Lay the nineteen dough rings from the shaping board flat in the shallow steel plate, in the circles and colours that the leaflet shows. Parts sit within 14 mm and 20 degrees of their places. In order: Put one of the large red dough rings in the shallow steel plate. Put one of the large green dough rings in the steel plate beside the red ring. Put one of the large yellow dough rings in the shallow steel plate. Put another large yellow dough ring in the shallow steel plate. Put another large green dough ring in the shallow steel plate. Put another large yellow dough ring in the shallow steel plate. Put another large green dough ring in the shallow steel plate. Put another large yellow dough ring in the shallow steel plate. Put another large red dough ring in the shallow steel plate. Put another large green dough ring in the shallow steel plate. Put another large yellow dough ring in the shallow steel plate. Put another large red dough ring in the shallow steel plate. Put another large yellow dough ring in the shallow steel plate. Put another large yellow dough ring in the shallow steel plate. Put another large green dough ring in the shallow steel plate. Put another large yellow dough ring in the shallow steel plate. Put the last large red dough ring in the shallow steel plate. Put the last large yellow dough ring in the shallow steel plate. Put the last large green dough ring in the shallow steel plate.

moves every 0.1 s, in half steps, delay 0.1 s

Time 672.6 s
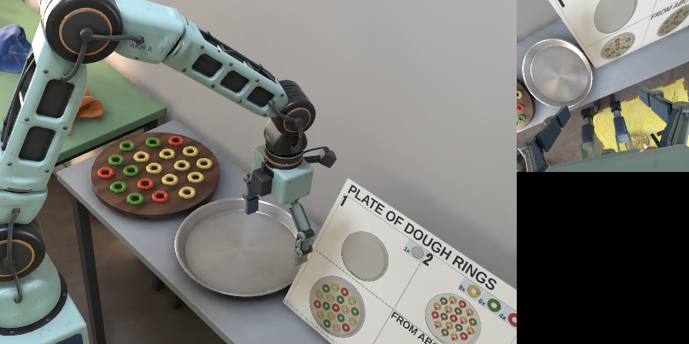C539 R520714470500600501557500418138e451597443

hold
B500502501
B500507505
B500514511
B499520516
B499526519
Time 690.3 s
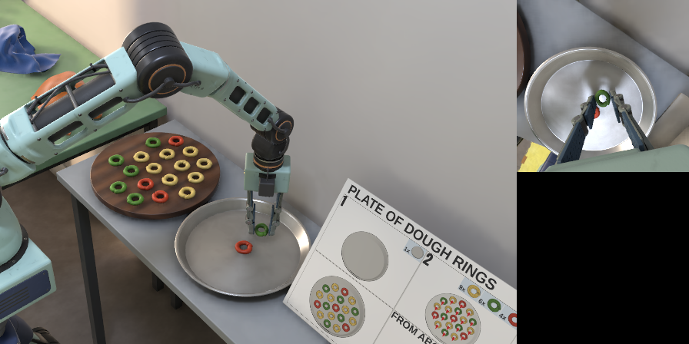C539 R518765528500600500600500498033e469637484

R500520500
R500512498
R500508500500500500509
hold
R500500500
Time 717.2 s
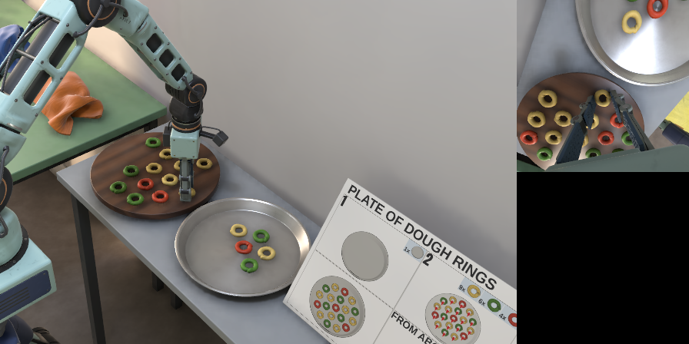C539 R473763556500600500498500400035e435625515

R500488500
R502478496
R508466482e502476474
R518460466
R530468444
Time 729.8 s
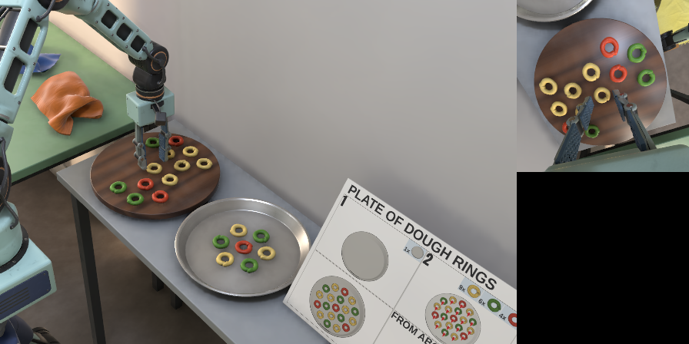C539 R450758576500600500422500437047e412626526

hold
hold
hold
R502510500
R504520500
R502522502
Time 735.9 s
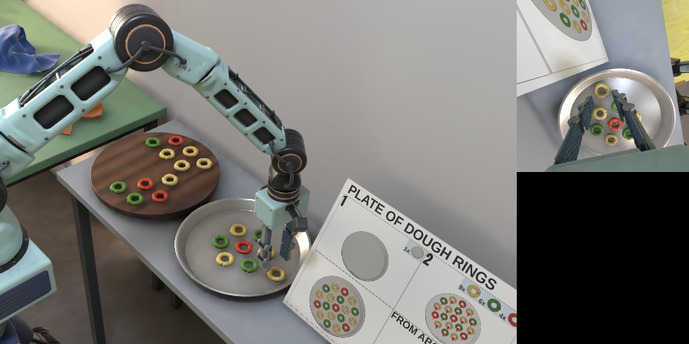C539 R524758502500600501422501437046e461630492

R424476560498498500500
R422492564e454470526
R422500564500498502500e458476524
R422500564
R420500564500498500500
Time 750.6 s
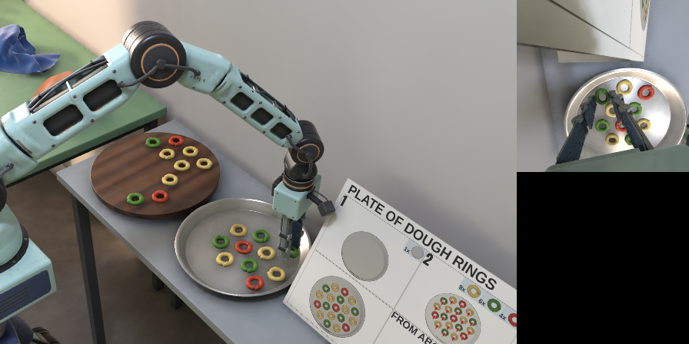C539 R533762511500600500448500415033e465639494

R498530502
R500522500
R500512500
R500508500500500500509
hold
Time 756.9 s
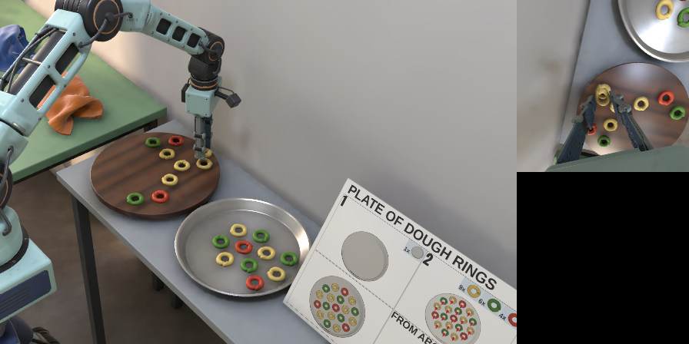C539 R484754580500600501477501403033e435637524

R568500420498492500500
R568500422498492500500
R566500422500492500500
R566500420500494500500
R568500420498494500500
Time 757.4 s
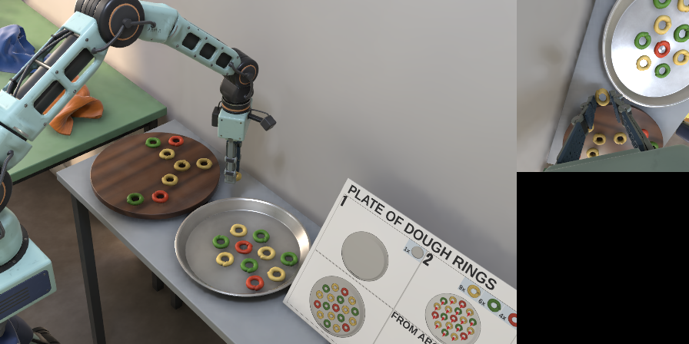C539 R503754559500600500484500401033e447634514

R568500422498492500500
R568500422500492500500
R566500422500494500500
R566504422500494498500
R566512424500492498500
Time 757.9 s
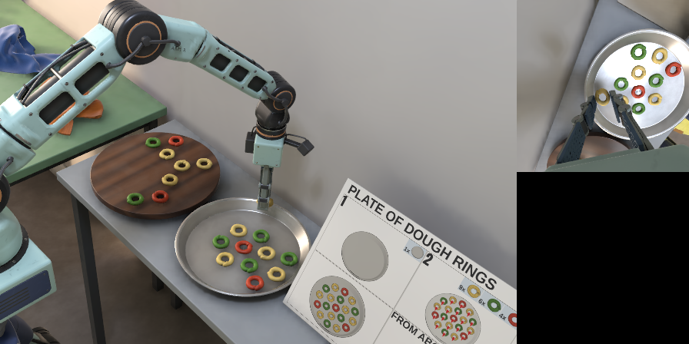C539 R522754537500600500491500400033e458635503

R558522434500492500500
R546530446500494500500
R528532466498494500500
R514528484498494498500
R504518496
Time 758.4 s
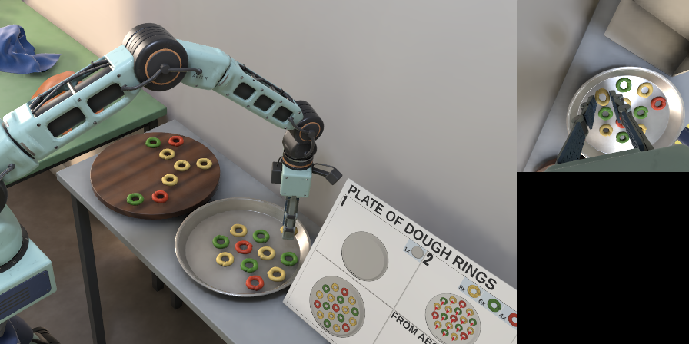C539 R533761525500600500497500400033e466642497

hold
hold
R500514500
R500528500502500500500
R500528500
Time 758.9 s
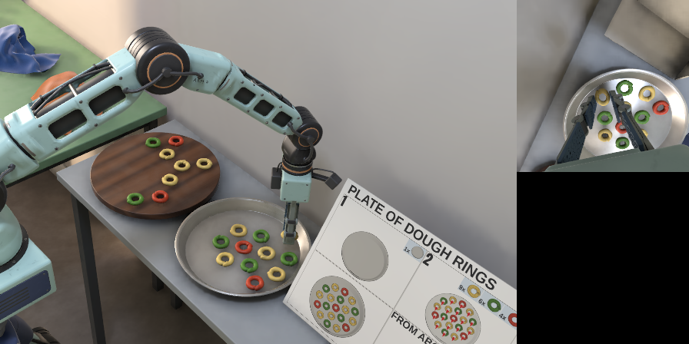C539 R533765525500600500498500400033e467644497

R500520500
R498512500
R500506500500500502510
hold
R500502500500500500500
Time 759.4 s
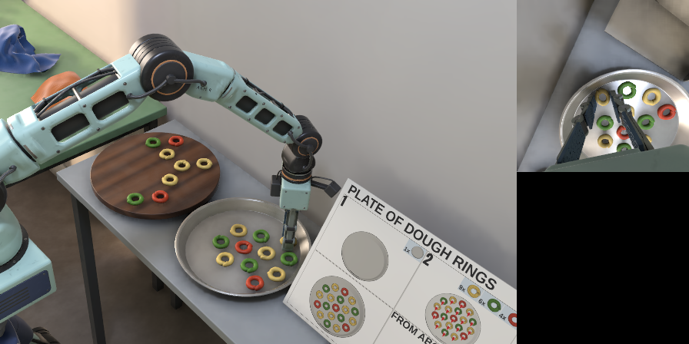C539 R533768525499600500498500400039e468647497

hold
R500498500
R500488500
R498476500
R492458502500498500500
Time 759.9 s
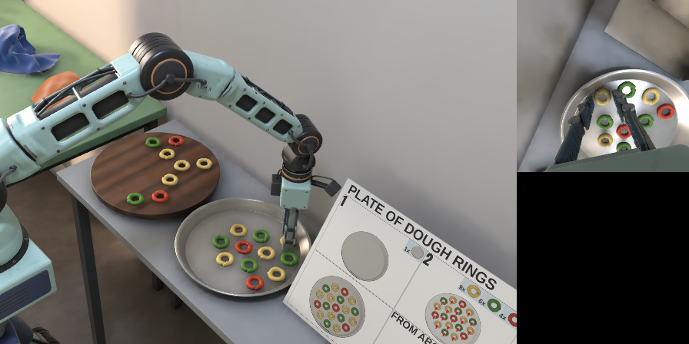C539 R533766525500600501498501400043e467645497

R482444506500496500504
R454446518500494500500e466440498
R424458526500492500500e456436504
R408476531500492500500e450442512
R402490533498492500500e450452518
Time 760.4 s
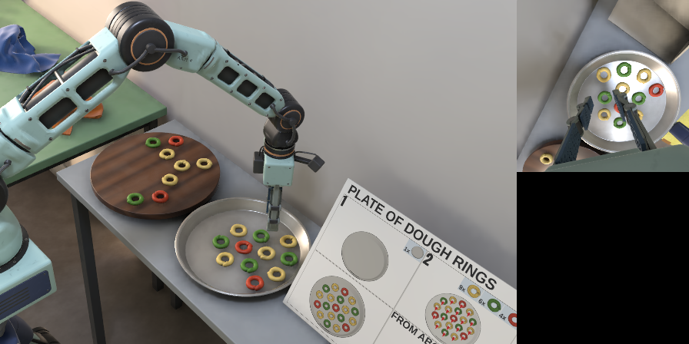C539 R520754529501600501503501400047e460632496

R402498535498492502500e454462520
R402500535500492502500
R404500533500492502500
R404500533500492502500
R402500535500492502500
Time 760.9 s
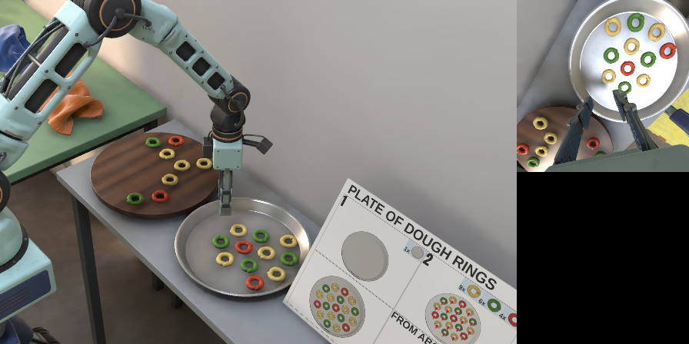C539 R493754538500600500511500401047e446621501

R400500533500492500500
R404502533500492500500
R404504533500490502500
R414508532500490502500
R428512526500492500500
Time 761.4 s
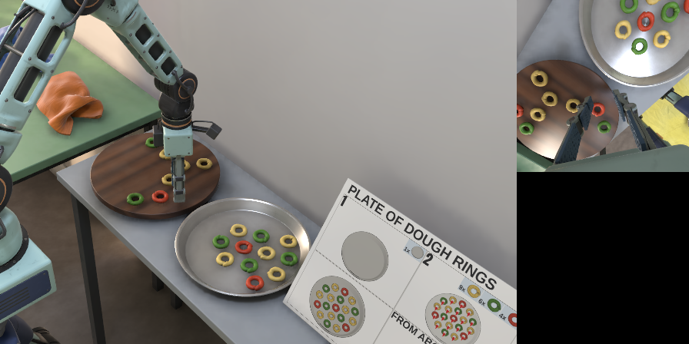C539 R464755548500600501520501402047e430614507

R450518518500494500500
R470520510500496502500
R488514504
hold
hold
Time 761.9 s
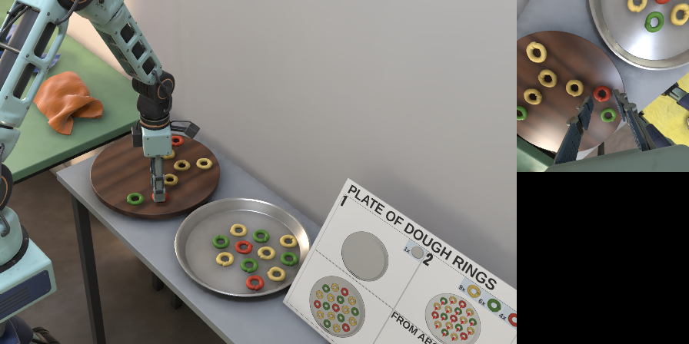C539 R456758551500600500523500403047e427615510

hold
R502508500
R502516500
R502520500
R500518500
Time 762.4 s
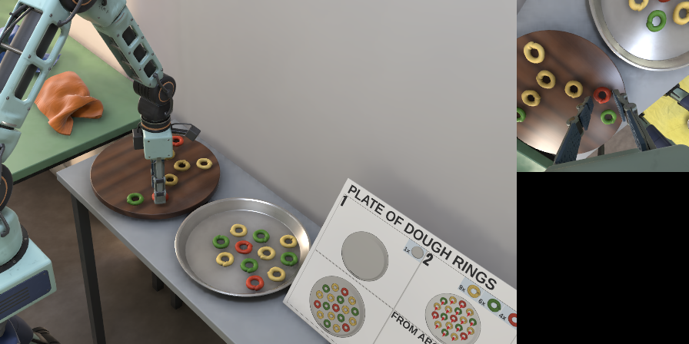C539 R457761551500600500523501403047e429617511

R500512500
hold
R500502500
R500502500500500500484
hold
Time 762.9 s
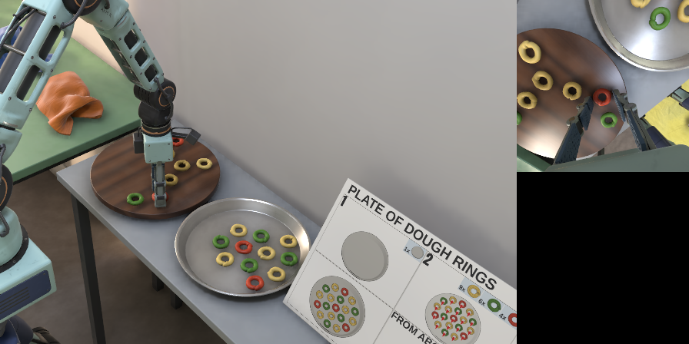C539 R457763551500600501523501403044e429618512

hold
hold
R500498500
R500488500
R502478500
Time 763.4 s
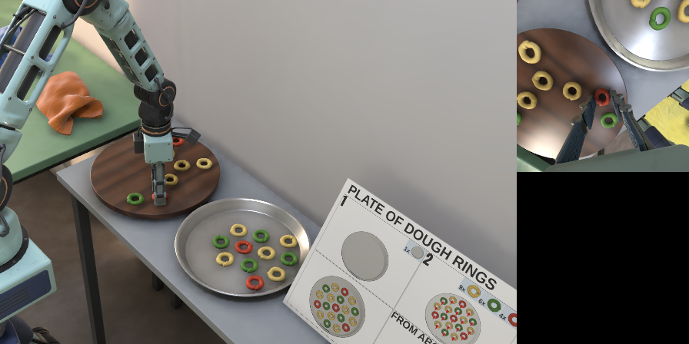C539 R457762551500600501523501403035e429618512

R518466496500498500500
R540458492500494500500
R568468484500492500500
R590482480498492500500
R602494479498490500500
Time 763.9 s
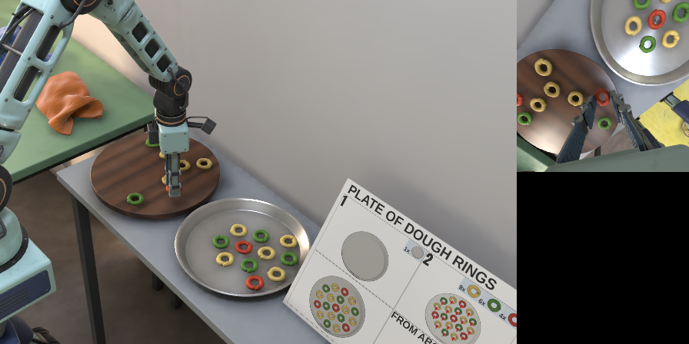C539 R471753548500600500528500404033e434616506

R602498479500490500500
R602500477500490500500
R604502479500490500500
R604502479500492498500
R602502479500492498500
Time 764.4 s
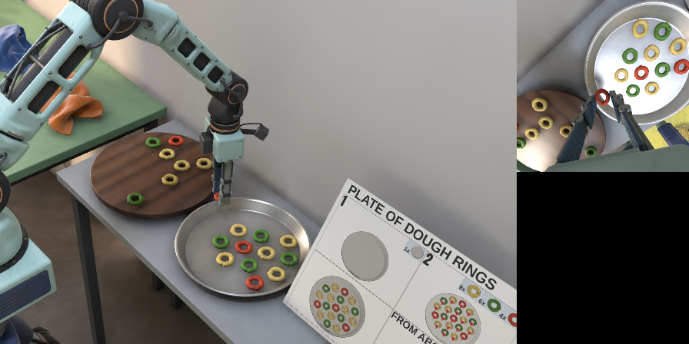C539 R497753543499600500536500407033e446622502

R600504479500490498500
R598512479500490498500
R586524482502490500500
R568534486502490500500
R540536492500492498500
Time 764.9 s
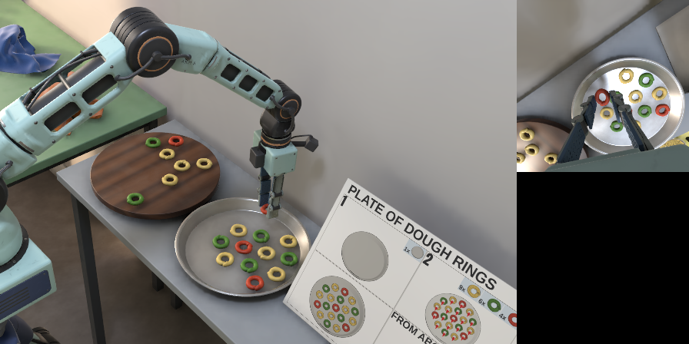C539 R524758537499600500546501411033e463639498

R518530498500494498500
R506516500
R502506498
hold
R500500500500500498500
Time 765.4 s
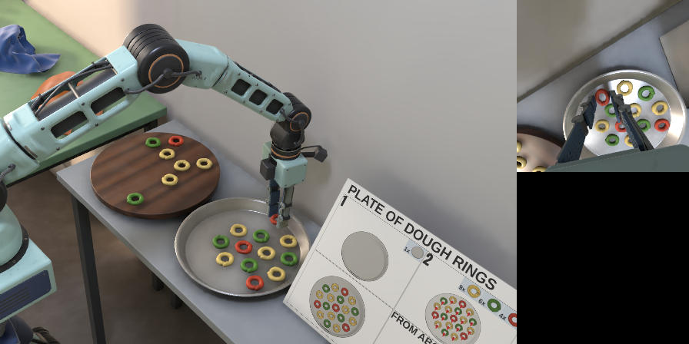C539 R527763536499600500548500412033e465643498

hold
hold
R498512500
R498524500
R498526500
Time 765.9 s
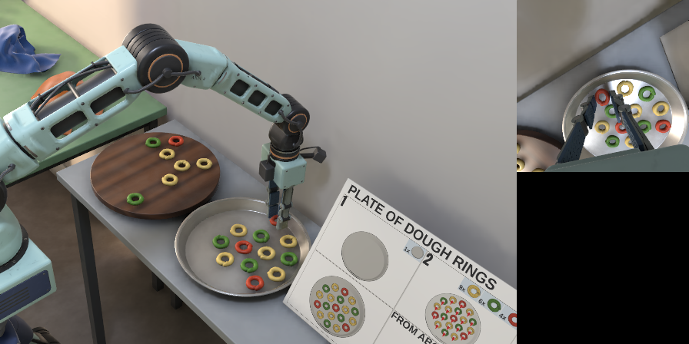C539 R526764536500600500548500412033e465643498

R500520500
R500512500
R500506500500500500510
R500502500
hold
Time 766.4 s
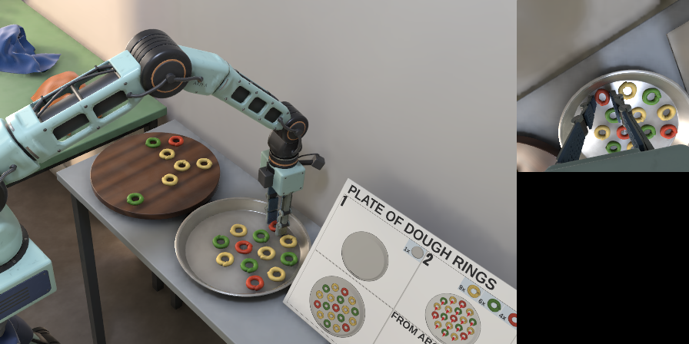C539 R526768536500600500548500412042e466646499

hold
R500498500
R500488500
R500476500
R494458506
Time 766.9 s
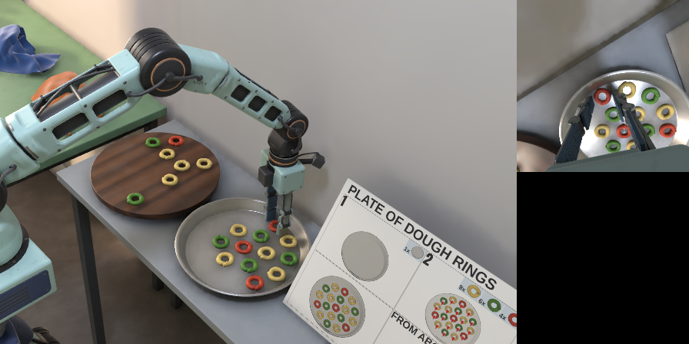C539 R526766536500600500548500412043e466644499

R486444514500498500504
R468444534
R450458554500496502500
R438476566
R434490570500498500500
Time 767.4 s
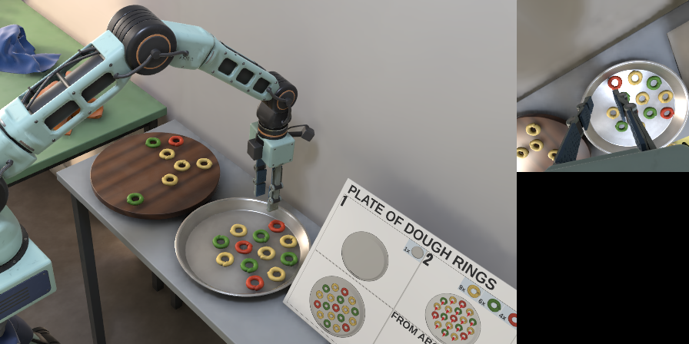C539 R516754547500600500550501413047e458635502

R432498570500498500500
R434500570500496500500
R434500570500496500500
R432500570
R434500570500498500500
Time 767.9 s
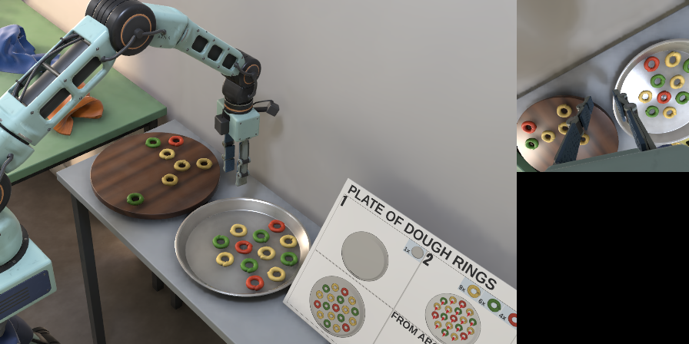C539 R497753566500600500552500415047e448634512

R434502570500496500500
R440508564
R446512556500496502500
R462516540
R478516526502498500500
